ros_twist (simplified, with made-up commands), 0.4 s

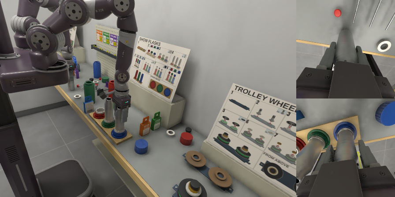R 296 -350 127, -1 0 -100, -6 -100 0, 61. L 287 325 102, 0 0 -100, 0 -100 0, 47. Base. Camera -97 -918 598, 63 62 -46, 74 -67 10

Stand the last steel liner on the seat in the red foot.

right_twist: {linear: {x: -0.011, y: -0.016, z: 0.192}, angular: {x: 0.00, y: 0.00, z: 0.00}}
right_gripper: {position: 0.061}
left_twist: {linear: {x: 0.001, y: -0.068, z: 0.176}, angular: {x: 0.01, y: -0.01, z: -0.04}}
left_gripper: {position: 0.039}
cmd_vel: {linear: {x: 0.000, y: 0.000}, angular: {z: 0.000}}
